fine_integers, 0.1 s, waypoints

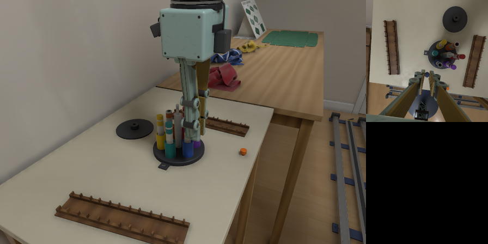R 681 19 130, 0 1 -100, 0 -100 -1, 16. Camera 497 432 407, 40 -77 -50, -89 -45 -2
68109,1948,12976,-31332,40,26,1566

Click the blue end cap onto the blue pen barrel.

70977,-1145,14492,-31394,46,84,717
